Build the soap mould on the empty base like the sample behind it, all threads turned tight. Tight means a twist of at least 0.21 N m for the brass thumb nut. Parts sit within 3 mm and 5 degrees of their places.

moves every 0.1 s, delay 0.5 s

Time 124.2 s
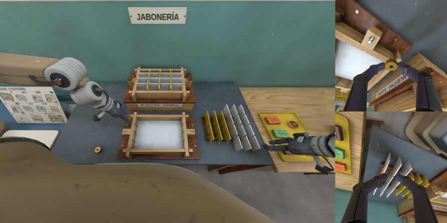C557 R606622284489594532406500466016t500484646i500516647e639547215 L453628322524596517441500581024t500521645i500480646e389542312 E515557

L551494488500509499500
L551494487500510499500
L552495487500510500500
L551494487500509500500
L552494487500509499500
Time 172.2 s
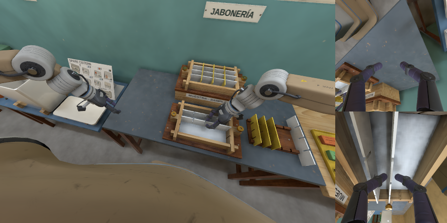C557 R552635317467594506475497403016t500483646i500516647e608548274 L432622332527594522437500577040t500529646i500472647e369540290 E515557

R546490489500517500500
R547493489500518500500e527494470
R547494490500518499500
R547493490500518499500
R546494489499518500500
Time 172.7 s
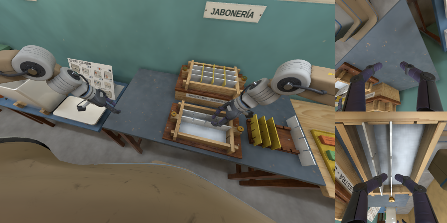C557 R560625315468594510464498407016t500483646i500516647e618542266 L432622332527594522437500577040t500529646i500472647e369540290 E515557

R546495490500518500500
R546496490500518499500
R545497489500518499500
R547498489500519499500
R547500490500519499500
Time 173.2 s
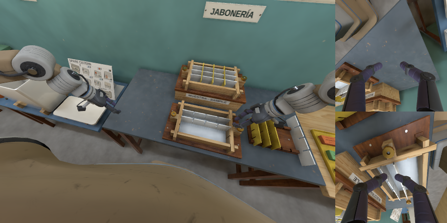C557 R585621310474594520435498424016t500483646i500516647e631540249 L432622332527594522437500577040t500529646i500472647e369540290 E515557

R546501490500518499500e506498482
R546502490500518499500e503498482
R546504490500518499500e503500486
R545506490500519499500
R545507490501519499500
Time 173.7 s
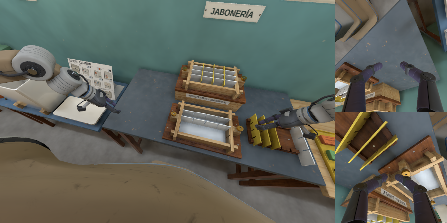C557 R611620305483594528413499451016t500483646i500516647e637541234 L432622332527594522437500577040t500529646i500472647e369540291 E515557

R545508490501518499500
R546509490500518499500
R546510490500518499500
R541508492501517498500
R536507492500515498500
